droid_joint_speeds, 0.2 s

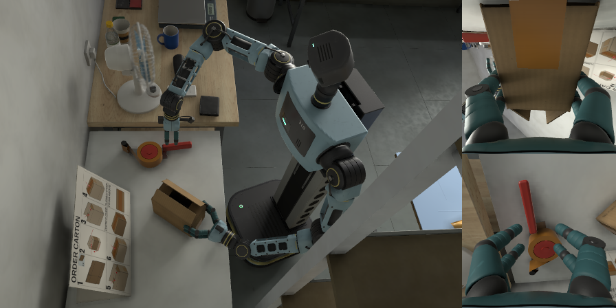R joints 93 60 -117 99 88 -62 -32, 476 -295 137, 5 5 -100, 32 95 6, 49, tips 19 -33 131, 19 33 131, -19 33 131, -19 -33 131. L joints 5 25 -31 75 146 -40 143, 500 67 96, 56 -83 0, 83 56 0, 103, tips 19 58 132, 19 -61 131, -19 -61 131, -19 59 132. Torso joints 758. Base. Camera 720 565 1489, -28 -44 -85, -92 39 10

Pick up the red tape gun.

[0.02, -0.09, -0.19, -0.13, 0.01, 0.00, -0.41, 0.56, 0.000, 0.000, 0.000, 0.000, 0.000, 0.000, 0.000, 0.000, 0.000, 0.000, 0.000, 0.000, 0.00, 0.00, 0.00, 0.00, 0.00, 0.00, 0.00, 0.21, 0.000, 0.000, 0.000, 0.000, 0.000, 0.000, 0.000, 0.000, 0.000, 0.000, 0.000, 0.000, 0.000, 0.000, 0.000, 0.00]
